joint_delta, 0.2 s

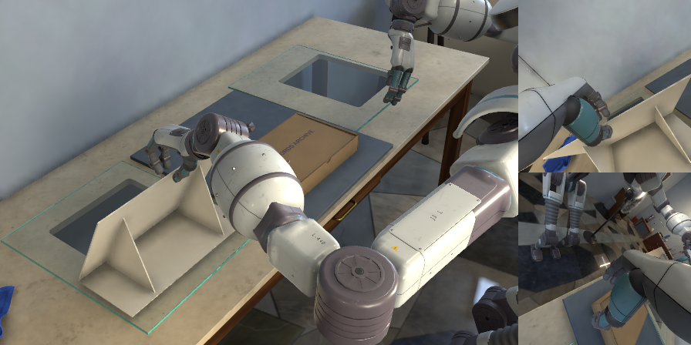R joints 83 64 -44 118 111 -87 -79, 573 -244 211, 25 10 -96, -56 83 -6, 80, tips 21 8 153, 30 108 155, 6 108 154. L joints 93 87 -58 115 57 -46 41, 728 502 288, 35 1 -94, -94 -2 -35, 20, tips 22 -38 152, 31 -78 154, 6 -80 154. Torso joints 404. Base. Camera -171 1246 1102, 53 -62 -59, -78 -63 -4

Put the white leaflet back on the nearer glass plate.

R500500500500500500500499t500500500i500500500m500500500 L513526522526538476487509t500502501i499499500m500499501 B500500500
